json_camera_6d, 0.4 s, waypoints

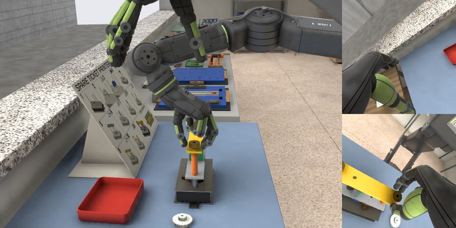R 54 64 902, 4 94 33, 98 3 -18, 30, tips 13 24 124, 24 68 125, 7 69 125, -10 42 58, -22 41 52. L -16 -84 556, 3 94 33, 100 -1 -6, 96, tips 15 12 123, 21 -106 124, 4 -106 125, -13 -107 122, -28 -104 102. Base. Camera 513, -3 -94 -33
{"right": {"position": [0.054, 0.064, 0.902], "rotation": [0.179, -0.334, 0.925, 0.983, 0.025, -0.181], "gripper": 0.030, "thumb": [0.013, 0.024, 0.124], "index": [0.024, 0.068, 0.125], "middle": [0.007, 0.069, 0.125], "ring": [-0.010, 0.042, 0.058], "little": [-0.022, 0.041, 0.052]}, "left": {"position": [-0.016, -0.084, 0.556], "rotation": [0.052, -0.331, 0.942, 0.998, -0.014, -0.060], "gripper": 0.096, "thumb": [0.015, 0.012, 0.123], "index": [0.021, -0.106, 0.124], "middle": [0.004, -0.106, 0.125], "ring": [-0.013, -0.107, 0.122], "little": [-0.028, -0.104, 0.102]}, "base": [0.000, 0.000, 0.000]}

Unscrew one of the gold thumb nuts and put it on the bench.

{"right": {"position": [0.055, 0.064, 0.902], "rotation": [0.885, -0.183, 0.428, 0.464, 0.280, -0.840], "gripper": 0.032, "thumb": [0.015, 0.023, 0.124], "index": [0.024, 0.070, 0.125], "middle": [0.007, 0.070, 0.125], "ring": [-0.010, 0.041, 0.063], "little": [-0.022, 0.041, 0.058]}, "left": {"position": [-0.016, -0.085, 0.557], "rotation": [0.052, -0.330, 0.942, 0.998, -0.015, -0.060], "gripper": 0.096, "thumb": [0.015, 0.012, 0.123], "index": [0.021, -0.106, 0.124], "middle": [0.004, -0.106, 0.125], "ring": [-0.013, -0.107, 0.122], "little": [-0.028, -0.104, 0.102]}, "base": [0.000, 0.000, 0.000]}
